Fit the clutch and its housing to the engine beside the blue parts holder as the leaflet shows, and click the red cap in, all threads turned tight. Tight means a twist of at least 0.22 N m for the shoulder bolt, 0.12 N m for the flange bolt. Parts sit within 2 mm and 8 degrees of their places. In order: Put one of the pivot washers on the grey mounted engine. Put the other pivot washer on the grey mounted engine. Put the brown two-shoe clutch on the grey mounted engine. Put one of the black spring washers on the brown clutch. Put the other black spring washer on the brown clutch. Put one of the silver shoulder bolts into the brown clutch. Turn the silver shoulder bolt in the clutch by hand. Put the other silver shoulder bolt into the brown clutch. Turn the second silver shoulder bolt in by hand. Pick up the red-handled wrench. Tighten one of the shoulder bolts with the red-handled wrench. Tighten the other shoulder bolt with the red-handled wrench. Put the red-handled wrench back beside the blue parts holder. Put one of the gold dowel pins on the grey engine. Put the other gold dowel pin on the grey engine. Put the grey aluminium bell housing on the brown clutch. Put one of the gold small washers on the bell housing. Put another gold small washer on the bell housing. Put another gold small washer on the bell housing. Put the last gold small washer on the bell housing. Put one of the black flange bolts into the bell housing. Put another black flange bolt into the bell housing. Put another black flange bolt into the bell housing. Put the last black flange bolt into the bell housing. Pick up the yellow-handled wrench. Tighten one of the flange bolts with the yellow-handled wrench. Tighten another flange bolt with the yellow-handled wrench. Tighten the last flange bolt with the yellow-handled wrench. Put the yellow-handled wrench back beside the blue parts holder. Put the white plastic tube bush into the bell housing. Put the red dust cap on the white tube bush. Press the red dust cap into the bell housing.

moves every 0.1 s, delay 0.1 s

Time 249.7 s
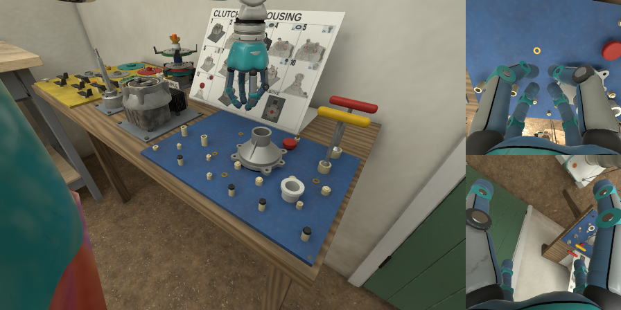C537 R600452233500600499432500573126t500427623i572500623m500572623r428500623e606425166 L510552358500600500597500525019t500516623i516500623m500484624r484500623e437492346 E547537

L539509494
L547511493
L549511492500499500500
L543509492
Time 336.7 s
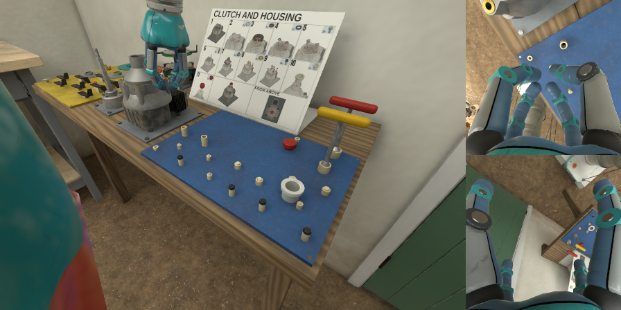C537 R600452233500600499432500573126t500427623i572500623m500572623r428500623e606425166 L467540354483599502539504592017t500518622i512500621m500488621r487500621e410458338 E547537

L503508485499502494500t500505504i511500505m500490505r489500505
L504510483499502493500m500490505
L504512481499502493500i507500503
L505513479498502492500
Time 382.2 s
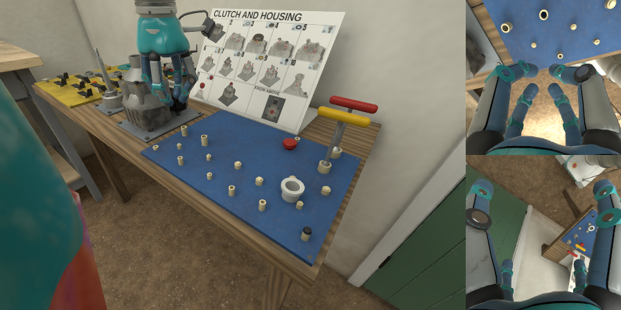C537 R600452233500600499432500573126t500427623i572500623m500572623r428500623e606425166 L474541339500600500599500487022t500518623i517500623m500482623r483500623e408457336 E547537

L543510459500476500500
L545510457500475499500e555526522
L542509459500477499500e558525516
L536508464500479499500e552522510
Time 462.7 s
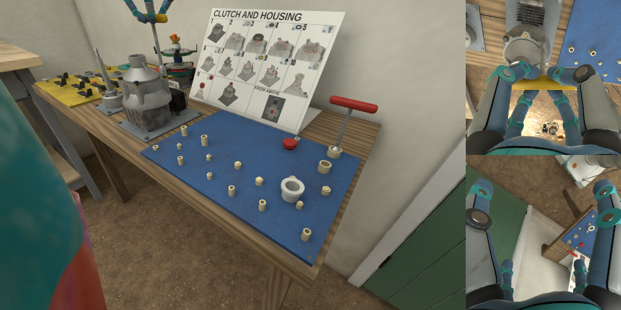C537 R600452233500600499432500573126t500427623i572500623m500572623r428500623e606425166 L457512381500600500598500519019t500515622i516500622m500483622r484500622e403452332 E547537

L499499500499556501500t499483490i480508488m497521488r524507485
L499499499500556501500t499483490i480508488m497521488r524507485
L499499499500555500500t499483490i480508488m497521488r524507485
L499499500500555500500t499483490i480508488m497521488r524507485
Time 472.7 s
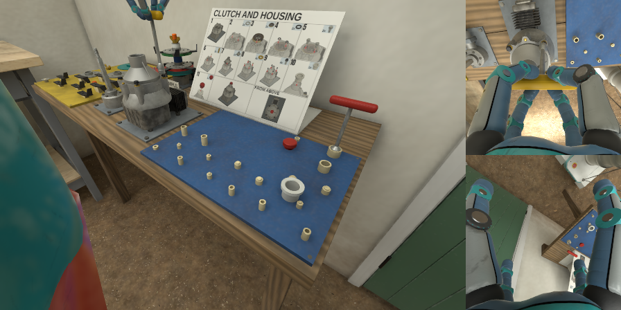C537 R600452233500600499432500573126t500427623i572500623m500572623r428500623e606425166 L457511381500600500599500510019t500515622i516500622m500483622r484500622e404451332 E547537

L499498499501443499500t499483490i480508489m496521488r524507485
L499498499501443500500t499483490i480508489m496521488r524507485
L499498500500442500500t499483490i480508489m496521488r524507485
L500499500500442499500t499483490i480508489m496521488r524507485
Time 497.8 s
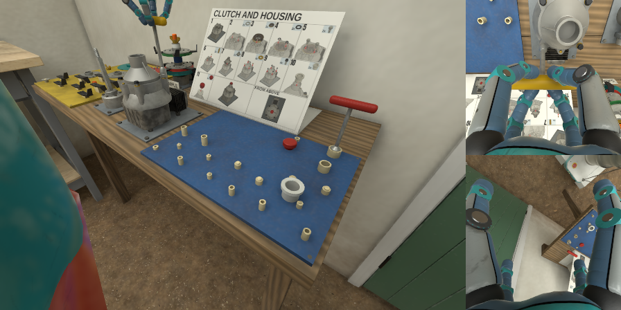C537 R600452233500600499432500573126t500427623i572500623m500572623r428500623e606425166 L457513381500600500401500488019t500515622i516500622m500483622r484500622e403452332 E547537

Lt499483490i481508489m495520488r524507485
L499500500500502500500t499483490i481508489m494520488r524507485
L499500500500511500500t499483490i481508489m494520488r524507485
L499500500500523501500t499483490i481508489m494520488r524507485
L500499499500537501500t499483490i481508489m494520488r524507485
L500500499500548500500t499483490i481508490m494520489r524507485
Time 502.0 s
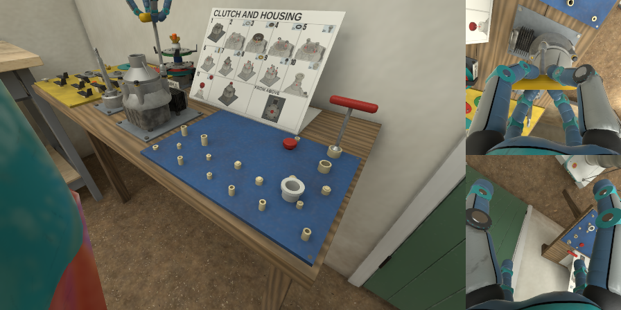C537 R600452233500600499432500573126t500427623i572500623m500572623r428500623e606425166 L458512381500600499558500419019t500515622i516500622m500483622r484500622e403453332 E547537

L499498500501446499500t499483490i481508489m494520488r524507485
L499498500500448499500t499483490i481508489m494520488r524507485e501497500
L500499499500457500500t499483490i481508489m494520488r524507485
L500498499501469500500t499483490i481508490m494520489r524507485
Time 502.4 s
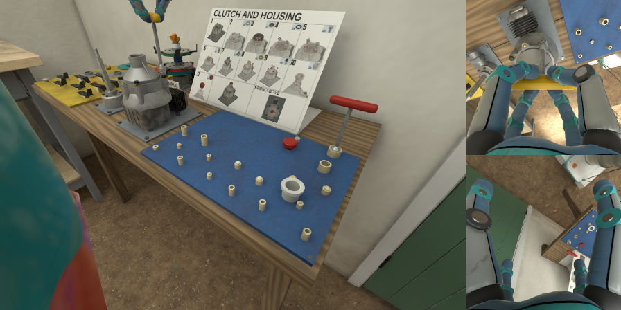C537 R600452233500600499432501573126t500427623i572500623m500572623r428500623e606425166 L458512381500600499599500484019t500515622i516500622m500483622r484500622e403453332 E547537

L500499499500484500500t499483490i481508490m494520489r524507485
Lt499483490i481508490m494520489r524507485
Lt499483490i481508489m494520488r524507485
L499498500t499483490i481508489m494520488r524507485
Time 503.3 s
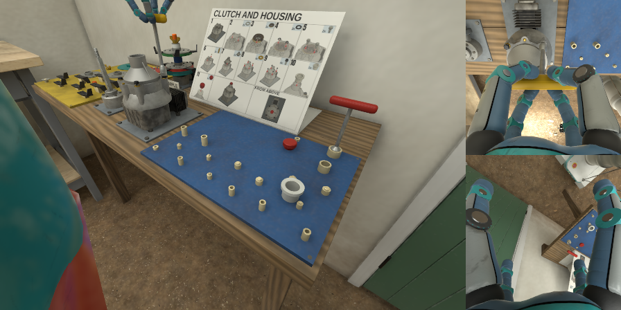C537 R600452233500600499432500573126t500427623i572500623m500572623r428500623e606425166 L458512381500600500599500512019t500515622i516500622m500483622r484500622e404453332 E547537

L499503500t499483490i481508489m494520488r524507485
L500503500t499483490i481508489m494520488r524507485
Lt499483490i481508490m494520489r524507485
Lt499483490i481508490m494520489r524507485
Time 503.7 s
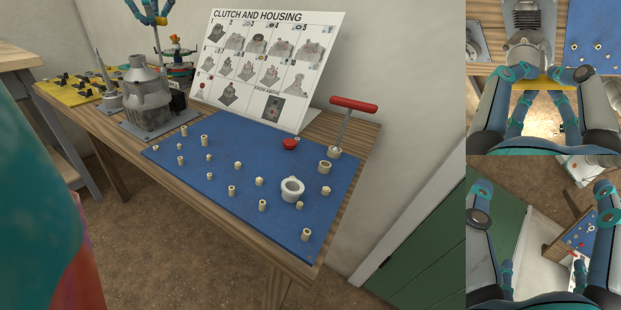C537 R600452233500600499432500573126t500427623i572500623m500572623r428500623e606425166 L458514381500600500599500512019t500515622i516500622m500483622r484500622e404453332 E547537

Lt499483490i481508490m494520489r524507485
L499500499t499483490i481508490m494520489r524507485
L499500499500502500500t499483490i481508490m494520489r524507485
L499500499500512500500t499483490i481508489m494520489r524507485
L499499500499525500500t499483490i481508489m494520489r524507485
L499499500499541501500t499483490i481508490m494520489r524507485
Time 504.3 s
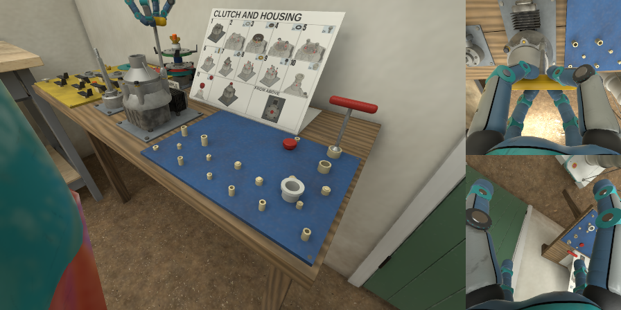C537 R600452233500600499432500573126t500427623i572500623m500572623r428500623e606425166 L458514381500600500600500501019t500515622i516500622m500483622r484500622e404453332 E547537

L500499499500553501500t499483490i481508490m494520489r524507485
L499499499500558500500t499483490i482508490m494520489r524507485
L499499499500557500500t499483490i482508490m494520489r524507485
L499499500500547500500t499483490i482508490m494520488r524507485
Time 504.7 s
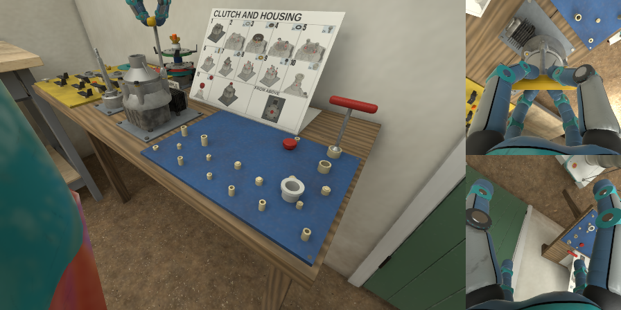C537 R600452233500600499432500573126t500427623i572500623m500572623r428500623e606425166 L458514381500600500573500431019t500515622i516500622m500483622r484500622e403453332 E547537

L500499500500535501500t499483490i482508490m494520488r524507485
L500499500500520500500t499483490i482508490m494521489r524507485
Lt499483490i482508490m494521488r525507484
Lt499483490i482508490m494521488r525507484
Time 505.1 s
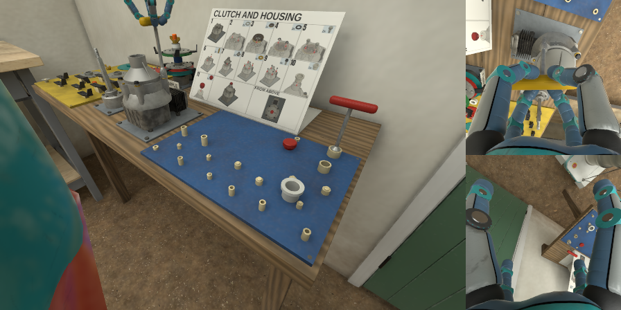C537 R600452233500600499432500573126t500427623i572500623m500572623r428500623e606425166 L458514381500600500538500407019t500515622i515500622m500483622r484500622e403453332 E547537

Lt499483490i482507490m494521488r525507484
L500499499500500500500t499483490i482507490m494521488r525507484
L500499499500494500500t499483490i482507490m494521488r525507484
L499499500500489500500t499483490i482507490m494521488r524507485
L499496500500491500500t499483490i482507490m494521488r524507485
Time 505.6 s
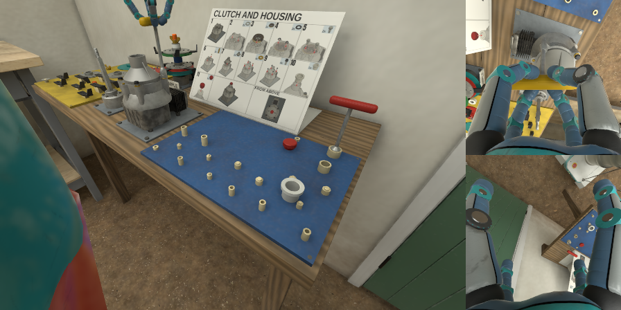C537 R600452233500600499432500573126t500427623i572500623m500572623r428500623e606425166 L458514381500600500542500409019t500515622i516500622m500483622r484500622e403453332 E547537

L500493500500495500500t499483490i482507490m494521488r524507485
L499492500500492500500t499483490i482507490m494521488r524507485
L498493500500485500500t499483490i482507490m494521488r524507485
L496494502500473500500t499483490i482507490m494521488r524507485
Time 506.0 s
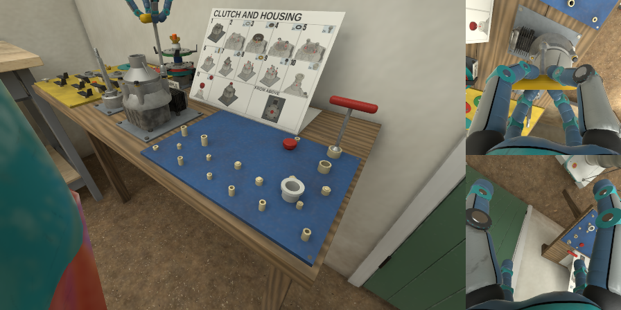C537 R600452233500600499432500573126t500427623i572500623m500572623r428500623e606425166 L458512381500600500553500415019t500515622i516500622m500483622r484500622e403453332 E547537

L495494504501463500500t499483490i482507490m494521488r524507485
L495494505501455500500t499483490i482507490m494521488r524507485
L494494505501449499500t499483490i482507490m494521488r524507485
L493494505500446499500t499483490i482507490m494521488r524507485
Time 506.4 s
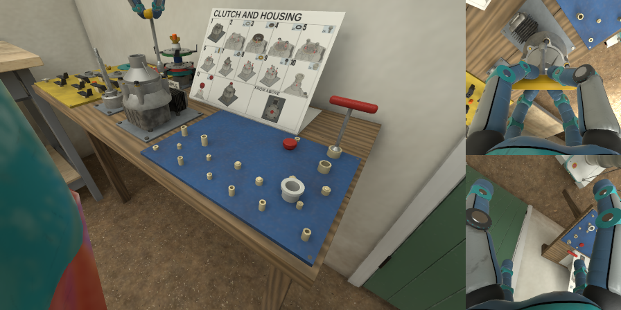C537 R600452233500600499432500573126t500427623i572500623m500572623r428500623e606425166 L456510382500600500588500452019t500515622i516500622m500483622r484500622e403453332 E547537

L492494505500446499500t499483490i482507490m494521488r524507485
L493494505501446500500t499483490i482507490m494521488r524507485
L493494505501446500500t499483490i482507490m494521488r524507485
L493494505500446500500t499483490i482507490m494521488r524507485
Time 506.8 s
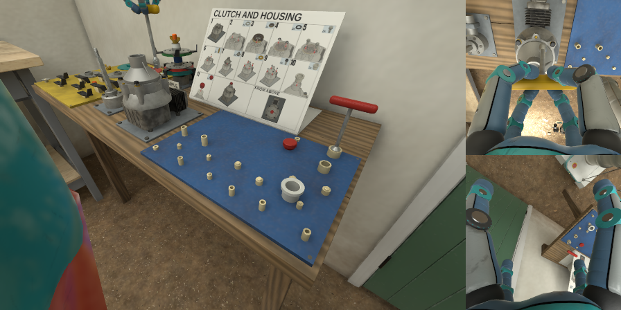C537 R600452233500600499432500573126t500427623i572500623m500572623r428500623e606425166 L453508385500600500596500529019t500515622i516500622m500483622r484500622e403453332 E547537

L492494506500445499500t499483490i482507490m494521488r524507485
L493495506501445500500t499483490i482507490m494521488r524507485e501496499
L493495505501446500500t499483490i482507490m494521488r524507485
L493494505501446500500t499483490i482507490m494521488r524507485
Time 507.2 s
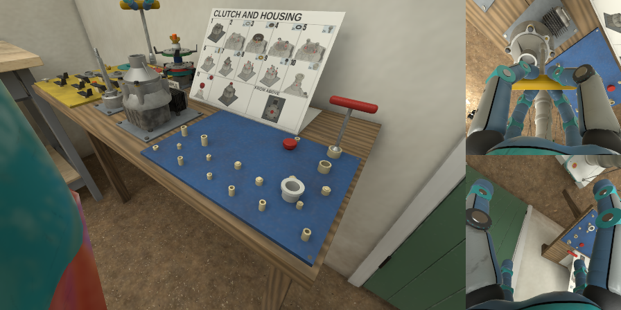C537 R600452233500600499432501573126t500427623i572500623m500572623r428500623e606425166 L450507388500600500545500589019t500515622i516500622m500483622r484500622e403452332 E547537

L492495505500446500500t499483490i482507490m494521488r524507485
L493495506501446499500t499483490i482507490m494521488r524507485
L493496506501446499500t499483490i482507490m494521488r524507485
L492496506500446500500t499483490i482507490m494521488r524507485
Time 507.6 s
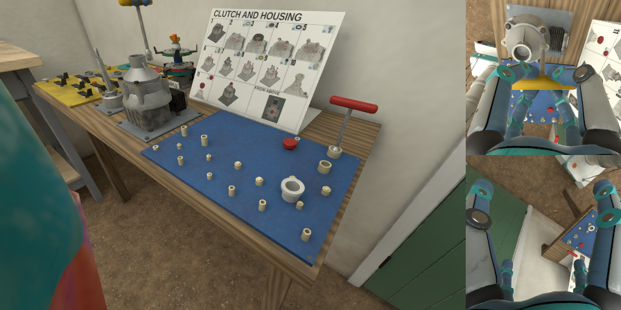C537 R600452233500600499432501573126t500427623i572500623m500572623r428500623e606425166 L448505390500600500468500595019t500515622i516500622m500483622r484500622e403452332 E547537

L493497506500448500500t499483490i482507490m494521488r524507485
L494499505501454500500t499483490i482507490m494521488r524507485
L495501503501463500500t499483490i482507490m494521488r524507485
L497501501500474500500t499483490i482507490m494521488r524507485
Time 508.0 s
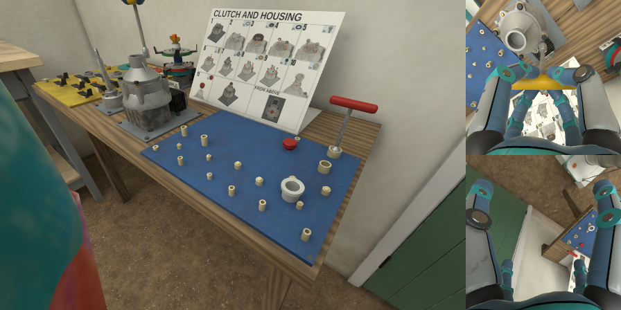C537 R600452233500600499432500573126t500427623i572500623m500572623r428500623e606425166 L445504393500600500412500547019t500515622i516500622m500483622r484500622e404452332 E547537

L499501500500484500500t499483490i482507490m494521488r524507485
L500500500500491500500t499483490i482507490m494521488r524507485
L499499500500496500500t499483490i482507490m494521488r524507485
Lt499483490i482507490m494521488r524507485
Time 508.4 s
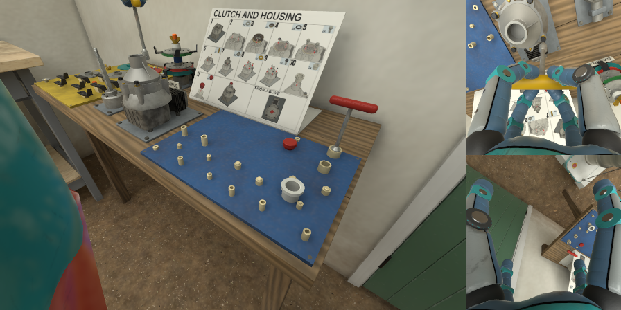C537 R600452233500600499432500573126t500427623i572500623m500572623r428500623e606425166 L444505393500600500402500520019t500515622i516500622m500483622r484500622e404452332 E547537

Lt499483490i482507490m494521488r524507485
Lt499483490i482507490m494521488r524507485
Lt499483490i482507490m494521488r524507485
L500499499t499483490i482507490m494521488r524507485
L498503498500505499500t499483490i482507490m494521488r524507485
L496507497500510499500t499483490i482507490m494521488r524507485
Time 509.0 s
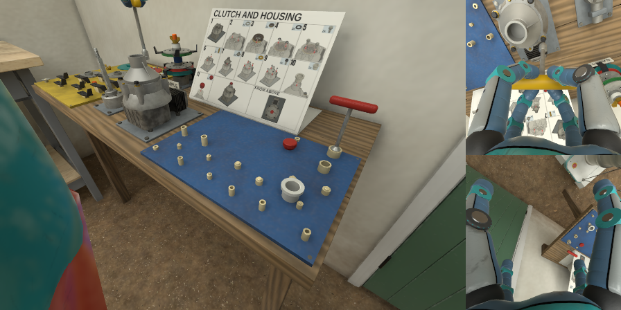C537 R600452233500600499432500573126t500427623i572500623m500572623r428500623e606425166 L444506393500600500402500520019t500515622i516500622m500483622r484500622e404452332 E547537

L496510498500510500500t499483490i482507490m494521488r524507485
L497510498500508500500t499483490i482507490m494521488r524507485
L498506499500505500500t499483490i482507490m494521488r524507485
Lt499483490i482507490m494521488r524507485
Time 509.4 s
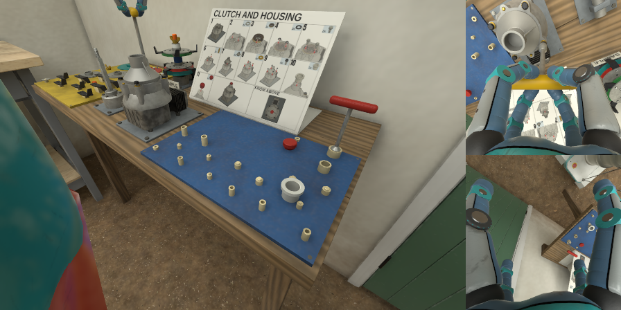C537 R600452233500600499432500573126t500427623i572500623m500572623r428500623e606425166 L443510393500600500406500533019t500515622i516500622m500483622r484500622e403453332 E547537

Lt499483490i482507490m494521488r524507485
Lt499483490i482507490m494521488r524507485
Lt499483490i482507490m494521488r524507485
Lt499483490i482507490m494521488r524507485
Lt499483490i482507490m494521488r524507485
L499499499t499483490i482507490m494521488r524507485
L499500500t499483490i482507490m493521488r524507485
L499501500t499483490i482507490m493521488r524507485
L499502499t499483490i482507490m493521488r524507485
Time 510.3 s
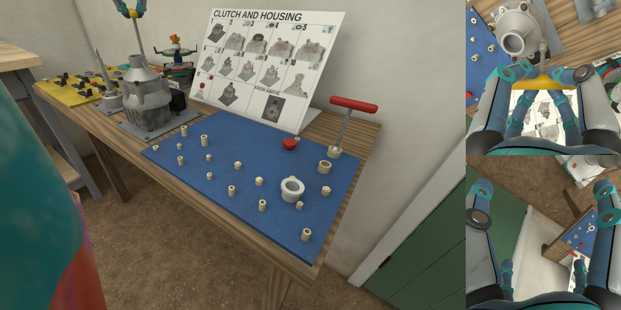C537 R600452233500600499432500573126t500427623i572500623m500572623r428500623e606425166 L442511393500600500406500534019t500515622i516500622m500483622r484500622e403453332 E547537

L499502499t499483490i482507490m493521488r524507485
L499502499t499483490i482507490m493521488r524507485
Lt499483490i482507490m493521488r524507485
L500500500t499483490i482507490m493521488r524507485
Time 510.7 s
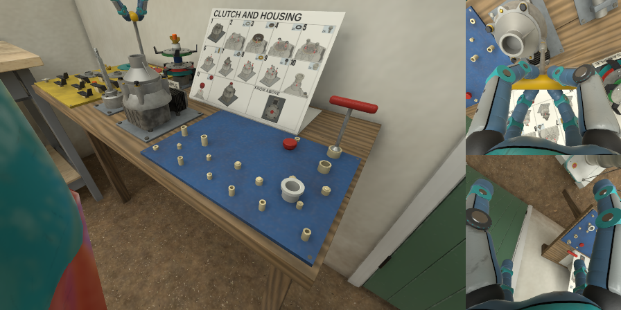C537 R600452233500600499432500573126t500427623i572500623m500572623r428500623e606425166 L442512393500600500406500534019t500515622i516500622m500483622r484500622e403453332 E547537

Lt499483490i482507490m493521488r524507485
Lt499483490i482507490m493521488r524507485
L499499499500502500500t499483490i482507490m493521488r524507485
L500499499500511500500t499483490i482507490m493521488r524507485
L500499500500524500500t499483490i482507490m493521488r524507485
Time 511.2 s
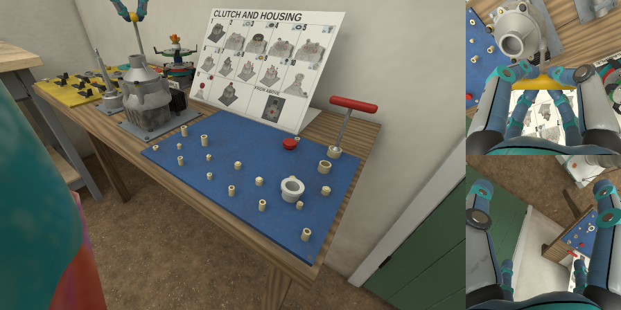C537 R600452233500600499432500573126t500427623i572500623m500572623r428500623e606425166 L442512393500600500407500537019t500515622i516500622m500483622r484500622e403453332 E547537

L500499500500538500500t499483490i482507490m493521488r524507485
L500499499500549500500t499483490i482507490m493521488r524507485
L500499499500554500500t499483490i482507490m493521488r524507485
L500499500500556500500t499483490i482507490m493521488r524507485
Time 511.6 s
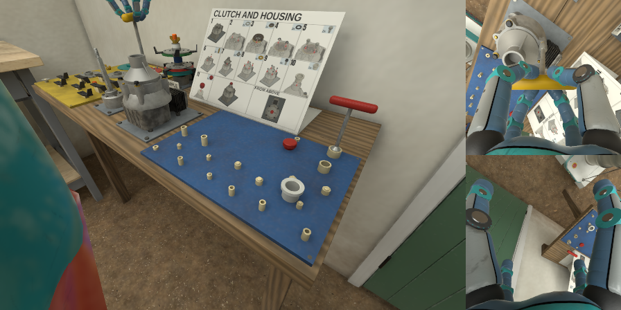C537 R600452233500600499432500573126t500427623i572500623m500572623r428500623e606425166 L442512393500600500444500583019t500515622i516500622m500483622r484500622e403453332 E547537

L500499500500556501500t499483490i482507490m493521488r524507485
L500499499499557501500t499483490i482507490m493521488r524507485
L500499499499557500500t499483490i482507490m493521488r524507485
L499499500499556500500t499483490i482507490m493521488r524507485
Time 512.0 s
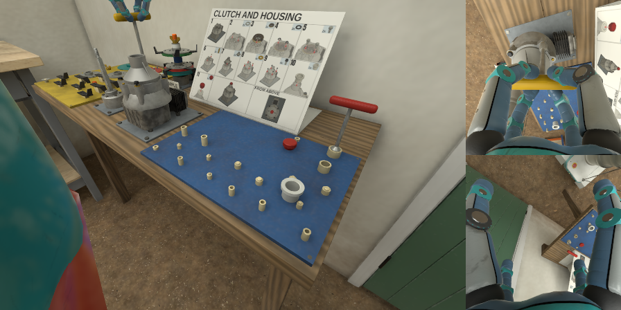C537 R600452233500600499432500573126t500427623i572500623m500572623r428500623e606425166 L443512393500600500524500597019t500515622i516500622m500483622r484500622e403453332 E547537

L499499499500556500500t499483490i482507490m493521488r524507485
L500499499500557500500t499483490i482507490m493521488r524507485
L499499499500557501500t499483490i482507490m493521488r524507485
L499499500499556501500t499483490i482507490m493521488r524507485e502498500
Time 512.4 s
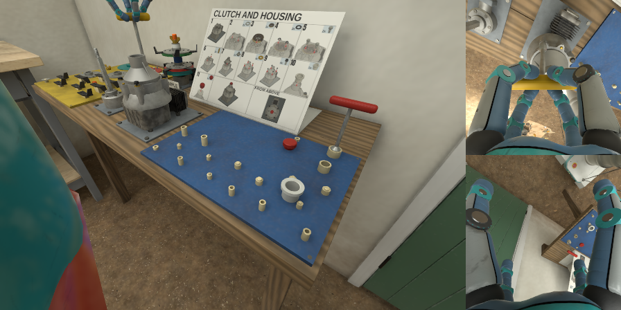C537 R600452233500600499432500573126t500427623i572500623m500572623r428500623e606425166 L443513393500600500588500548019t500515622i516500622m500483622r484500622e402454332 E547537

L499499500499556501500t499483490i482507490m493521488r524507485
L500499500499556500500t499483490i482507491m493521488r524507486
L499499499499556500500t499483490i482507491m493521488r524507486
L499499499500557500500t499483490i482507490m493521488r524507485
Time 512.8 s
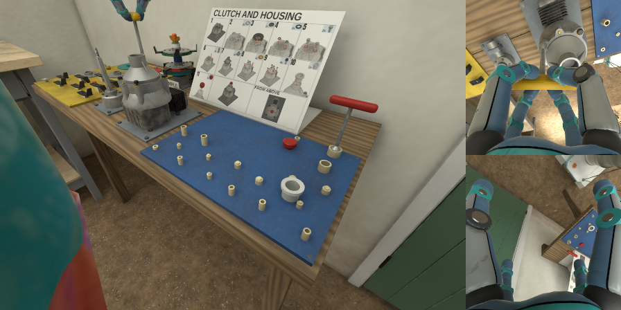C537 R600452233500600499432500573126t500427623i572500623m500572623r428500623e606425166 L443512393500600499595500468019t500515622i516500622m500483622r484500622e403453332 E547537

L499499500500557500500t499483490i482507490m493521488r524507485
L500499500500556501500t499483490i482507490m493521488r524507485
L500499500499556501500t499483490i482507490m493521488r524507485
L500499500499554501500t499483490i482507490m493521488r524507485
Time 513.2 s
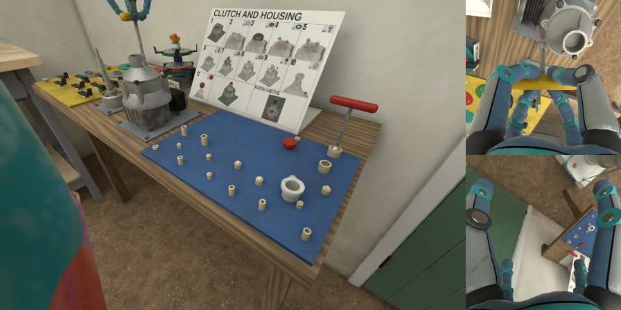C537 R600452233500600499432500573126t500427623i572500623m500572623r428500623e606425166 L443512393500600500540500408019t500515622i516500622m500483622r484500622e403453332 E547537

L499499500500544500500t499483490i482507490m493521488r524507485
L499499499500531500500t499483490i482507490m493521488r524507485
Lt499483490i482507490m493521488r524507485
L500499500500500500500t499483490i482507490m493521488r524507485
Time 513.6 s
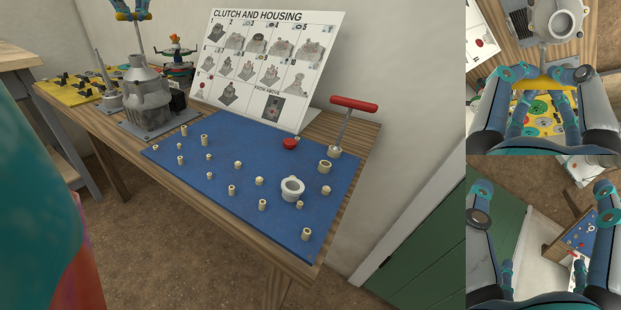C537 R600452233500600499432500573126t500427623i572500623m500572623r428500623e606425166 L442512393500600500484500401019t500515622i516500622m500483622r484500622e403453332 E547537

L500496500500495500500t499483490i482507490m493521488r524506485
L500494500500493500500t499483490i482507490m493521488r524506485
L500494500501479500500t499483490i482507490m493521488r524506485
L500496499501464500500t499483490i482507490m493521488r524506485
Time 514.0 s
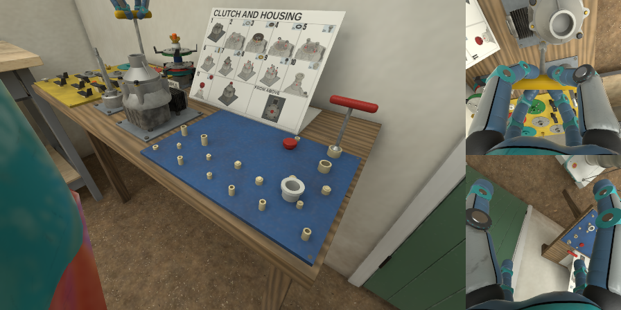C537 R600452233500600499432501573126t500427623i572500623m500572623r428500623e606425166 L443511393500600500493500400019t500515622i516500622m500483622r484500622e403453332 E547537

L499497499501452500500t499483490i482507490m493521488r524506485
L499498499501446499500t499483490i482507490m493521488r524506485
L499498499501443499500t499483490i482507490m493521488r524506485
L499498499500443499500t499483490i482507490m493521488r524506485
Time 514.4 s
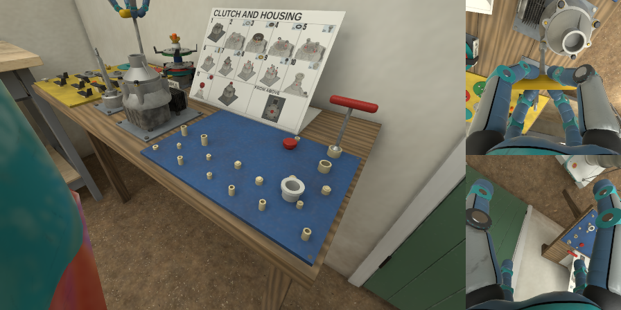C537 R600452233500600499432500573126t500427623i572500623m500572623r428500623e606425166 L443511393500600500561500421019t500515622i516500622m500483622r484500622e403453332 E547537

L500498500500443499500t499483490i482507490m493521488r524506485
L500499500501442500500t499483490i482507490m493521488r524506485
L499499499501442500500t499483490i482507490m493521488r524506485
L499498499501443499500t499483490i482507490m493521488r524506485
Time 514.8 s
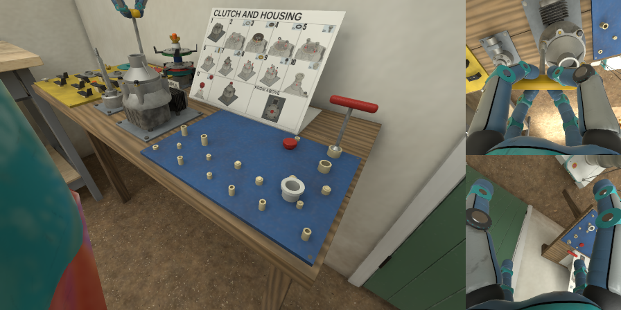C537 R600452233500600499432500573126t500427623i572500623m500572623r428500623e606425166 L443511393500600500600500494019t500515622i516500622m500483622r484500622e403453332 E547537

L499498499501443499500t499483490i482507490m493521488r524506485e501496500
L500498499500442500500t499483490i482507490m493521488r524506485
L500498499501442499500t499483490i482507490m493521488r524506485
L499499499501443500500t499483490i482507490m493521488r524506485
